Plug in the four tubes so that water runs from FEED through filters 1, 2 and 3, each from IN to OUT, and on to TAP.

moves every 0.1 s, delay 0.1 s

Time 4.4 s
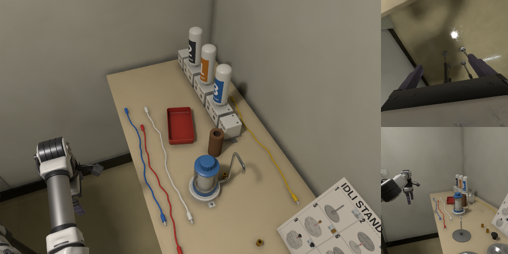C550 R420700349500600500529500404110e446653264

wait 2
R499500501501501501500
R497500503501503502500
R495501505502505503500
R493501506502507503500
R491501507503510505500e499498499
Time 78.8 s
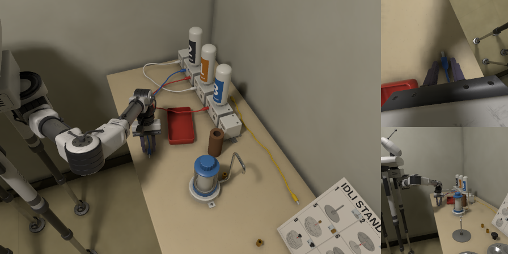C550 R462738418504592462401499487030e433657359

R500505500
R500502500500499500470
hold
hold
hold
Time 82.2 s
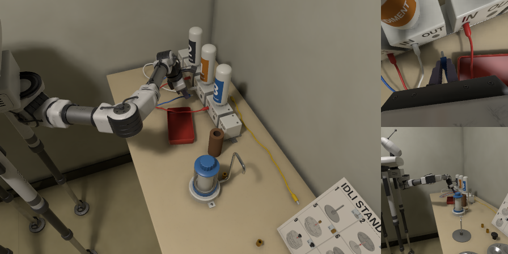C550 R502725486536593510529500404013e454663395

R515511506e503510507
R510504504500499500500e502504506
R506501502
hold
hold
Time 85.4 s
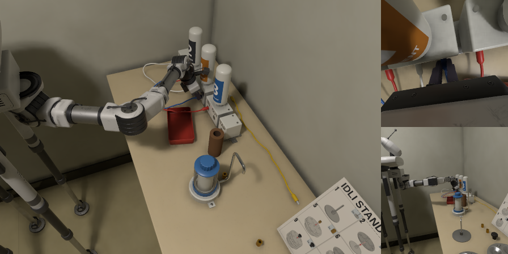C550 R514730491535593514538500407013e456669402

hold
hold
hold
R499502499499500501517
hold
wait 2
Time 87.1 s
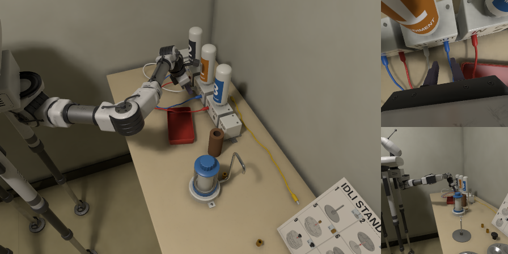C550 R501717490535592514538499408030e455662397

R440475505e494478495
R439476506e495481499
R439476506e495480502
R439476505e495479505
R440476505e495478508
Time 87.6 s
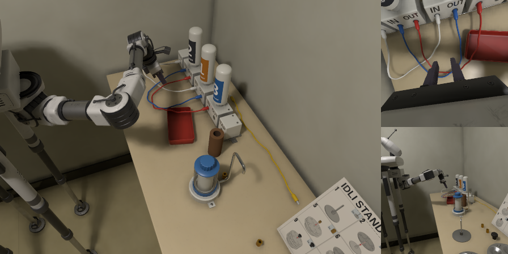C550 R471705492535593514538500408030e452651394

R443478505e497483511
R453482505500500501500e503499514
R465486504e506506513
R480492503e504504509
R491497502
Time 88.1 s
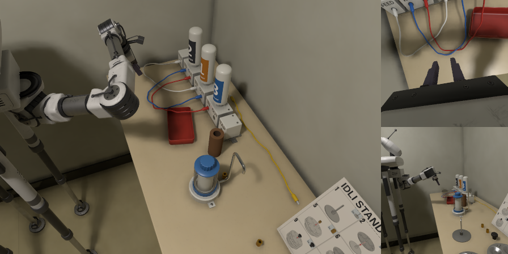C550 R447695494535593514538500408030e451646399

hold
R499500500
hold
R500500500
hold
hold
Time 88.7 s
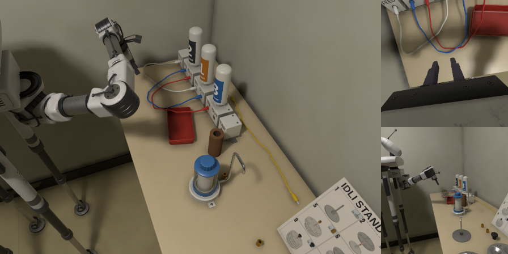C550 R446695494534593514538500408030e451646400

hold
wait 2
R501498501
R500491501e500491501
R500482500e500483501
R500477500e500478500
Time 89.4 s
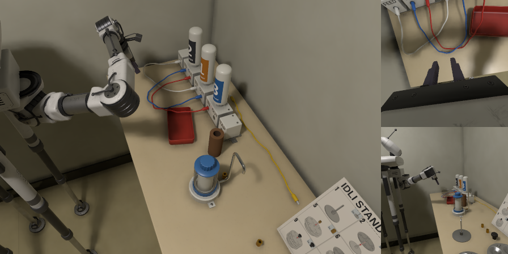C550 R446692494534593514538500408030e451645401

R500480500e500479500
R500485500e500483500
hold
hold
hold
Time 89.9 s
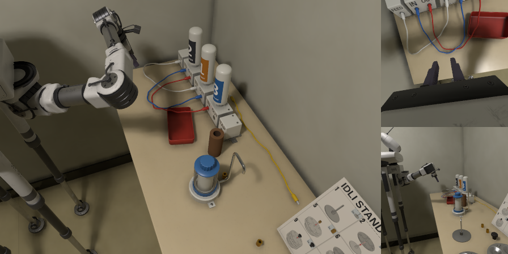C550 R446685494534593514538500408030e451636401

hold
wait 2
B501498500
B502494500
B504489500
B506485500
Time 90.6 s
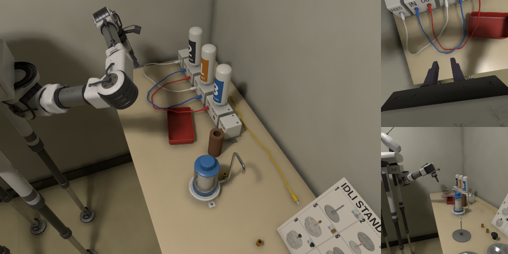C550 R446685494534593514538500408030e452636400

B509481500
B510478501
B512474501
B513471500
B515467500
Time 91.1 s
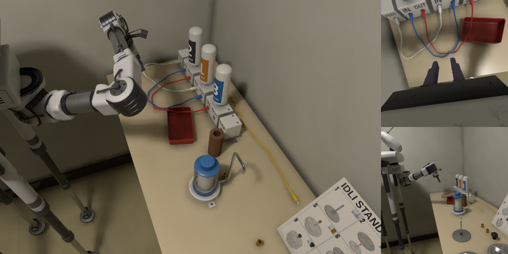C550 R454685486534593514538500408030e460636393

B515465500
B517462501
B518460501
B519457501
B519456500
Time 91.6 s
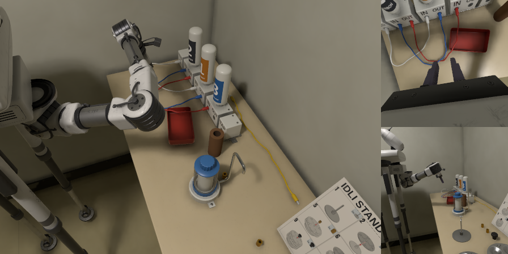C550 R468685473534593514538500408030e474636379

B520455500
B520454500
B521453501
B521452501
B521453501
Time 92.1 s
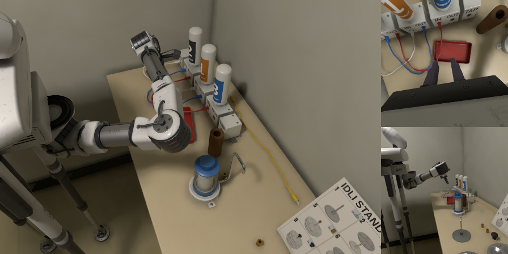C550 R487685455534593514538500408030e493636361

B521453500
B520454500
B520455501
B519457501
B518459501
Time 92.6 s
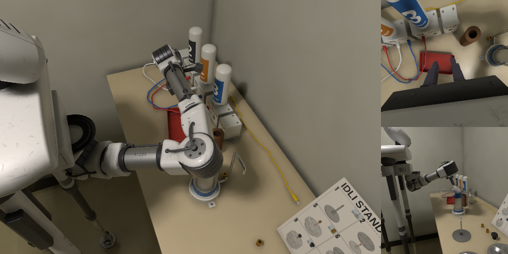C550 R505685437534593514539500408030e511636344

B517461500
B516464500
B515467500
B514470500
B512472501
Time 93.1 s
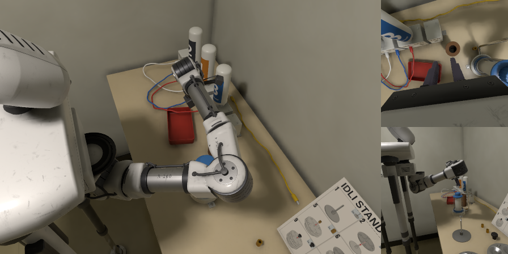C550 R521685423534593514539500408030e527636329

B510476501
B509480500
B507484500
B506488500
B504492500
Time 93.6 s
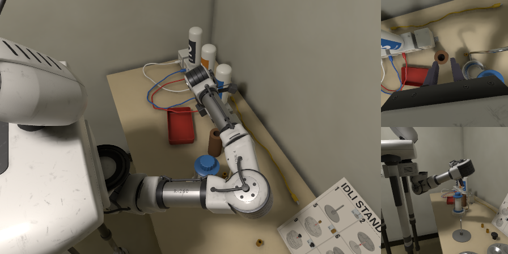C550 R530685414534593514539500408030e536636320

B502496500
hold
hold
hold
hold
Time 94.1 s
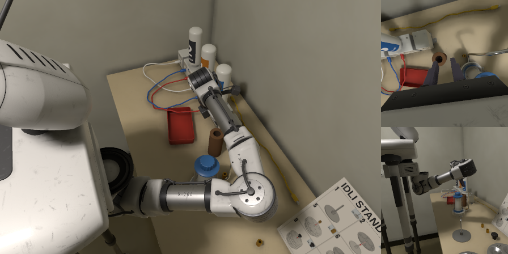C550 R531685412534593514539500408030e538636319

R506502499500503500500
R513503497500507500500
R527507494500513500500
R538510492500519500500
R549513490500525500500e501502500
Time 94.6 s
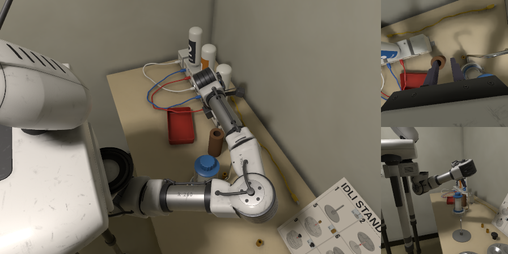C550 R537686411535593511530500405030e538637318

R554514488500528500500e501502502
R555517483500529499500e502505501
R552519478500529499500e503510500
R548522472500529499500e502510496
R544524466500529499500e501510492
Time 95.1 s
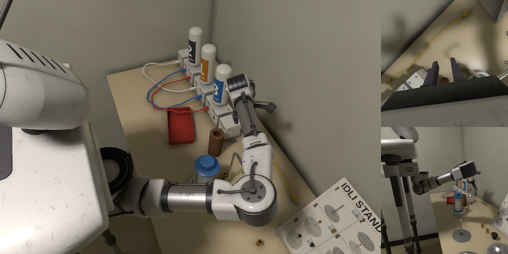C550 R563694404536593494483500402030e539640319

R542526463500529499500e501511491
R540526462500530499500
R538527463500530499500
R537528465500529499500
R536528467500528499500e504516503
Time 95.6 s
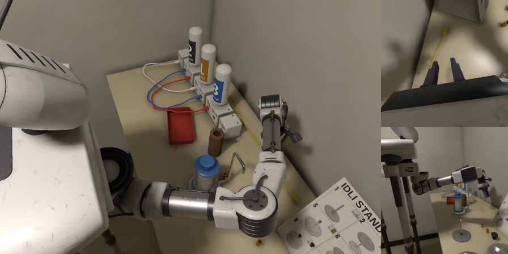C550 R585707386528593476435500424030e540647315

R535527469499528499500
R530523474499524499500
R524519479500519499500
R515512487500512499500
R508506493500506500500
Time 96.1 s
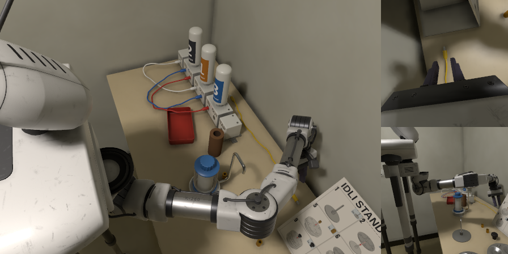C550 R601720372515593466408500460030e542656318

R503502498500502500500
R501501499
hold
hold
R499504499
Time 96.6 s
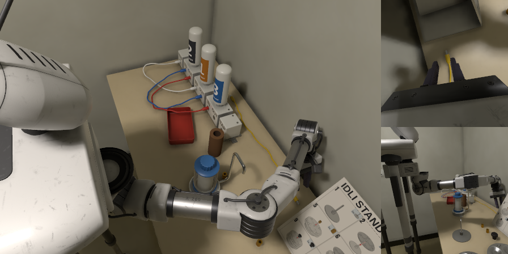C550 R603722370513593465406500465030e543657319

R499509499
R498517498500501500500e500507498
R498524497e500509498
R498529497e500512498
R498529498e502514498
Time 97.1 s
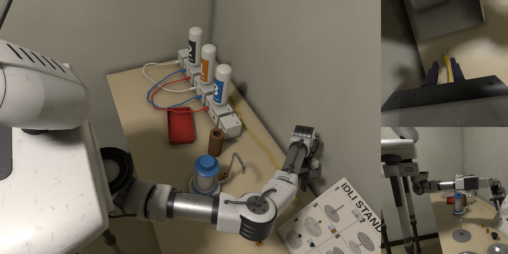C550 R603730369513593465406500466030e543660318

R499523499e501512501
R500517500
R501509500
R500504500
hold
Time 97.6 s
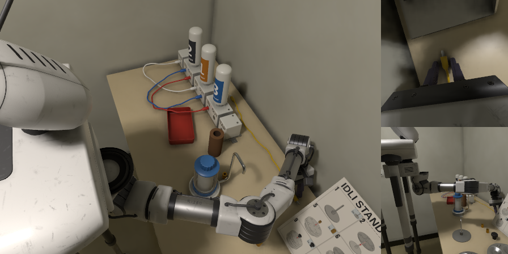C550 R602739368513593465406500466029e543665319

hold
R500501500500500500471
hold
hold
hold
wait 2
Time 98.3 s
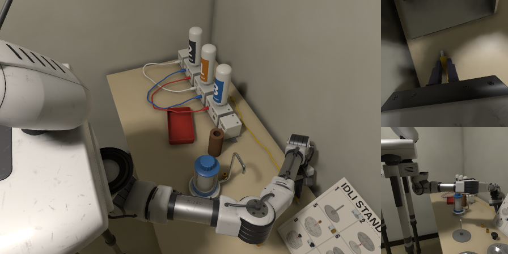C550 R602739368513593465406500466013e543665319

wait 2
R500497500
R500492500
R500480499500499500500
R500468497500498500500
R500455495500496500500e496472491
R500445493500495500500
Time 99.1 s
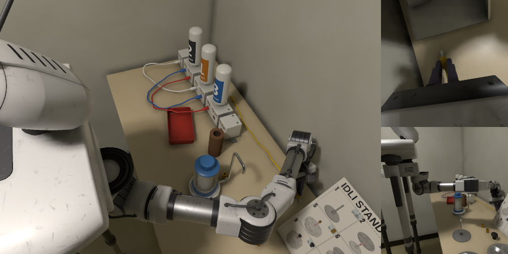C550 R602732368513593465407500464013e543662317

R500438491500494500500
R500436491500493501500e491467489
R500436490499492501500e490465491
R499435491499492500500e489466493
R499435490500493500500e488469493
